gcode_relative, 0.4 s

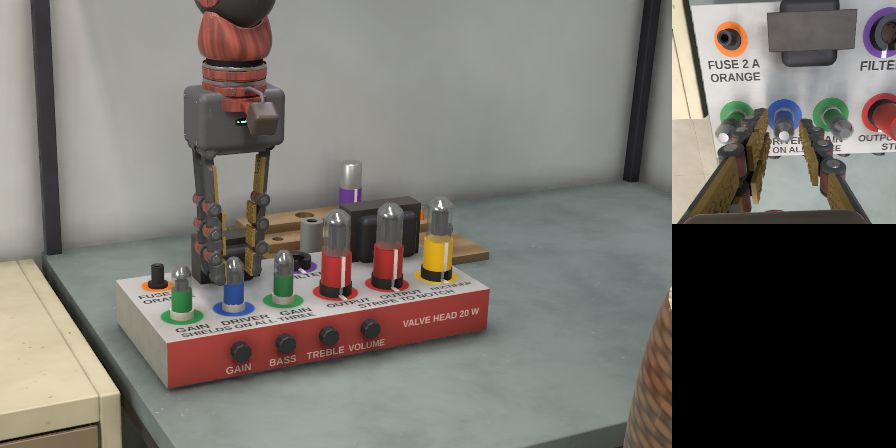R 582 287 112, 0 0 -100, -1 -100 0, 31. Base. Camera -405 690 505, 84 -44 -32, -46 -89 3

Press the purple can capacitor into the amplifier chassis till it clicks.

G91 G1 X38.6 Y-36.6 Z40.3 A0.0 B-1.0 C0.0 S45.7
